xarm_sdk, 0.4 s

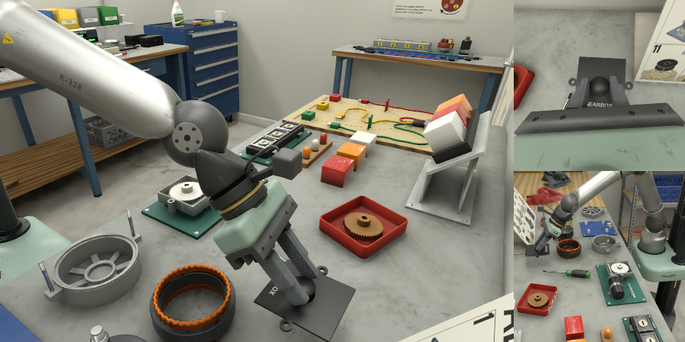R 657 239 89, 62 11 -78, 17 -99 0, 33. Base. Camera 784 -43 415, -50 72 -48, 82 57 0
arm.set_servo_cartesian([657.1, 239.3, 88.8, 180.0, -39.1, 9.7])
arm.set_gripper_position(255)
base.move(0.0, 0.0, 0.0)

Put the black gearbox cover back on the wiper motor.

arm.set_servo_cartesian([576.5, 270.5, 103.7, 179.9, -39.0, 9.9])
arm.set_gripper_position(209)
base.move(0.1, 0.2, 0.0)
